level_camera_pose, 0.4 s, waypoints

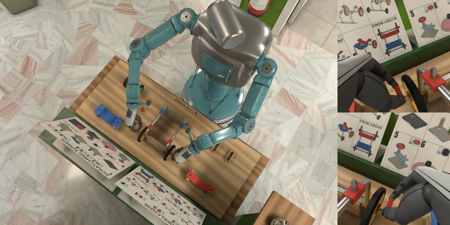R -150 1695 486, 35 90 -26, -60 0 -80, 7, tips 15 31 124, 15 62 125, 6 45 63. L 42 1695 345, -34 90 26, 58 -2 81, 7, tips 15 -31 124, 15 -62 125, 7 -45 62. Base. Camera 1808, 1 95 32, 100 -1 0
R463924372535590474440500420007t500500500i500500500m500500500 L511924336466590526558498581007t500500500i500500500m500500500 B500500500

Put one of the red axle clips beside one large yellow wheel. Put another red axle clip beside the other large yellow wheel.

R464924370535590474440500420000t502521493i503482493 L509924336465590526558499581000t502480493i503519493
